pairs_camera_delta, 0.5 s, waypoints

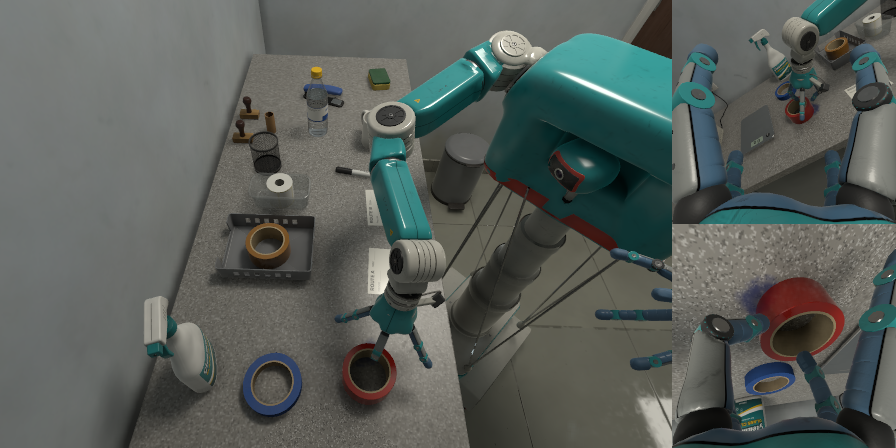R 86 229 691, -19 80 57, -41 46 -79, 39, tips 0 -26 123, 92 0 112, 0 26 123, -93 0 112. L 395 111 485, -97 -3 22, 11 -92 37, 126, tips 0 73 123, 73 0 123, 0 -73 123, -73 0 123. Camera 768, 2 -60 -80

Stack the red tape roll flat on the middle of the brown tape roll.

R: position x=+1 y=+26 z=+35 rotation rx=-0.1 ry=-0.1 rz=-0.2 grip=-18 thumb thumb_x=+0 thumb_y=+10 thumb_z=+0 index index_x=+4 index_y=+0 index_z=-4 middle middle_x=+0 middle_y=-9 middle_z=+0 ring ring_x=-3 ring_y=+0 ring_z=-3 | L: position x=+0 y=+0 z=+0 rotation rx=+0.0 ry=-0.1 rz=+0.0
